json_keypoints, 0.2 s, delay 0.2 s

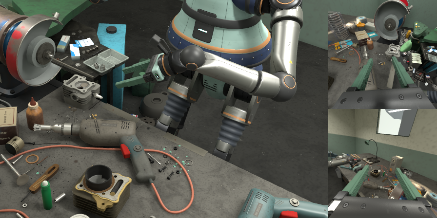R 362 -330 462, 77 63 -7, 64 -77 7, 80. L 511 -53 190, 24 -83 -51, -93 -34 12, 57. Camera 1422 634 957, -68 -41 -61, -55 83 6
{"right": {"points": [269.4, -405.8, 470.7, 329.8, -291.3, 458.9, 393.6, -367.9, 465.7]}, "left": {"points": [482.5, 46.5, 250.4, 475.4, -66.2, 194.4, 546.9, -39.9, 185.1]}}

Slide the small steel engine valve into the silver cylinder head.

{"right": {"points": [269.4, -406.0, 470.6, 329.8, -291.5, 458.8, 393.7, -368.1, 465.6]}, "left": {"points": [491.4, -32.5, 216.6, 508.7, -130.1, 140.3, 567.7, -91.2, 136.7]}}
